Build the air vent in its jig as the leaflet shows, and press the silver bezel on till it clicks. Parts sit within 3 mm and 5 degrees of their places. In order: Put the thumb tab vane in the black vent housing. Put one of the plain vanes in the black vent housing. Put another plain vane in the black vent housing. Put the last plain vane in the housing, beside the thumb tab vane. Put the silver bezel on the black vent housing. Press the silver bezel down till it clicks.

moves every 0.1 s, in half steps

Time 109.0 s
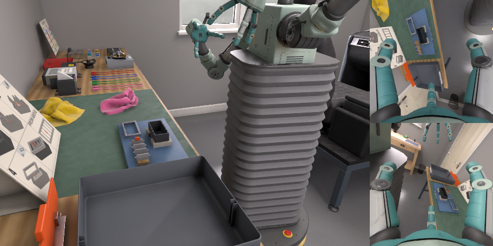C526 R522548565515507401402511486142t500418647i571541647m429541647e547603640 L536531474458590511578530554142t500582647i571459647m429459647e608479416

R503498501 L503498501
B501503500
B504512500
B507523500
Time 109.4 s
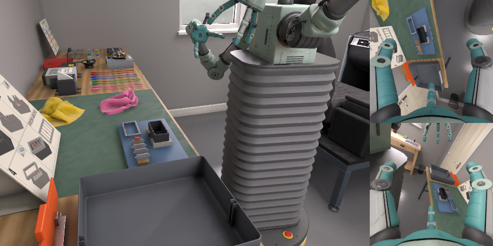C526 R521548563515506401402511486142t500418647i571541647m429541647e547603638 L536530473458590510578531554142t500582647i571459647m429459647e608479414

B511534500
B514544499
B516552499
B518558499
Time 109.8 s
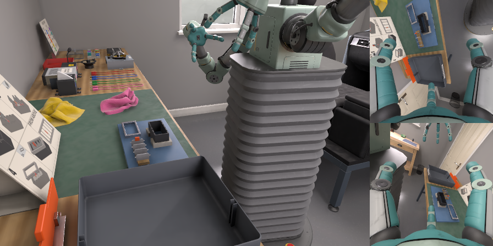C526 R517548541515507401402511486142t500418647i571541647m429541647e543603619 L531531450458590511579530554142t500582647i571459647m429459647e604480395

B519560500
B519561500
B518559500
B517555499
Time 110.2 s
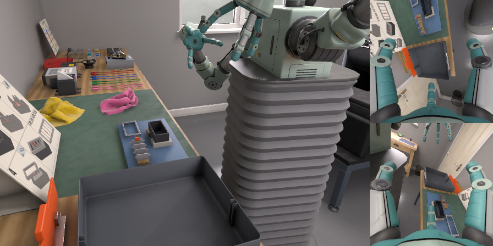C526 R513548514515507401402511486142t500418647i571541647m429541647e539603593 L527531423458590511579530554142t500582647i571459647m429459647e599479368

B516549499
B513541500
B510531500
B506520500
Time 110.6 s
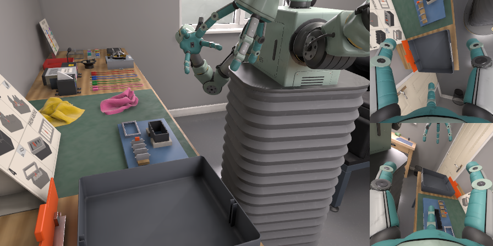C526 R510548496515507401402511486142t500418647i571541647m429541647e536603574 L524531405458590511579530554142t500582647i571459647m429459647e596479350

B503509500
hold
hold
hold
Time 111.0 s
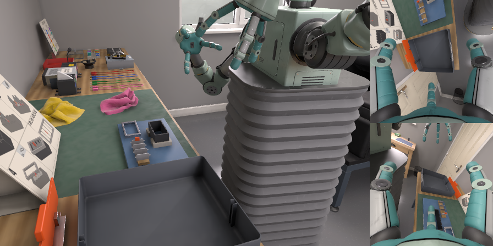C526 R510548497515507401402511486142t500418647i571541647m429541647e536603572 L524531407458590510579531554142t500582647i571459647m429459647e595479347

hold
hold
hold
hold
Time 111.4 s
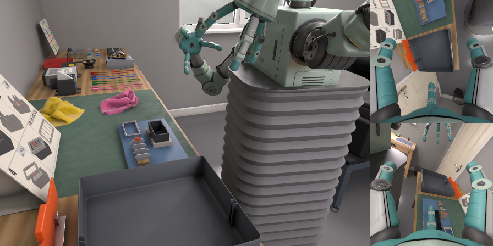C526 R509548496515507401402511486142t500418647i571541647m429541647e535603572 L523531405458590511579530554142t500582647i571459647m429459647e595480347

hold
hold
hold
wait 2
R499498498501500497500t500507500i494496500m506496500
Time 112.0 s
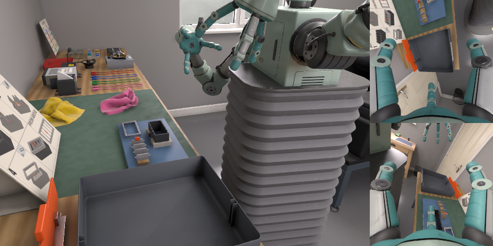C526 R510548496515507401402511486142t500418647i571541647m429541647e535603572 L524531406458590511579530554142t500582647i571459647m429459647e595479347

R497498497503500495500t500512500i490494500m510494500
R492496494505502490500t500511500i490495500m510495500
R488496489510502484500t500509499i491495499m509495499
R480496485515504476500t500506500i491495500m509495500
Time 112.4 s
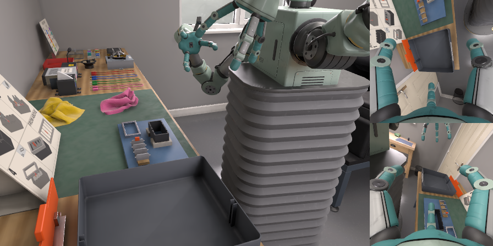C526 R508548495514508401402515487123t500430647i560535647m440535647e533601572 L524531406458590511579530554142t500582647i571459647m429459647e595479347

R475496481521504468500t500505500i491494500m509494500
R469500476527506462500t500505500i490494500m510494500
R466502473534510457500t500507500i490494500m510494500
R461508471539514453500t500508500i490494500m510494500
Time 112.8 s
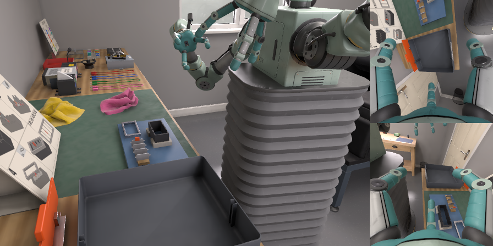C526 R503549491515520403407536493097t500439647i547527647m453527647e525595573 L523531406458590511579530554142t500582647i571459647m429459647e595479347

R458514468543516452500t500508500i490494500m510494500e431440495
R453522465545518452500t500508500i490494500m510494500e430440487
R450528462546522453500t500508500i489494500m511494500
R448534458545526456500t500509500i489494500m511494500
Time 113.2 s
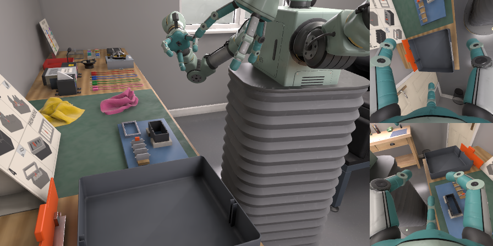C526 R497552487514537408418557510075t500448647i537521647m463521647e514586571 L524531406458590511579530554142t500582647i571459647m429459647e595479347

R446538459545528456500t500511500i489494500m511494500
R446544457545530458500t500512500i489494500m511494500
R446548457545532458500t500512500i489494500m511494500
R445554455544536460500t500512500i495497500m505497500
